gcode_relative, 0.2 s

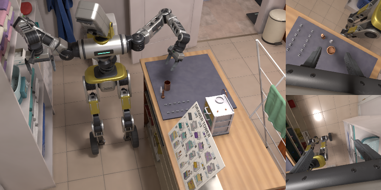R 323 -336 457, 0 0 -100, 0 -100 0, 110. L 173 406 225, 11 -41 -90, -96 -27 0, 62. Base. Camera 1615 -49 1547, -67 13 -73, 20 98 -1

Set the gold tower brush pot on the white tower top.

T2 G91 G1 X-0.5 Y-0.4 Z-12.5
M100 (base) -0.4 0.0 0.0
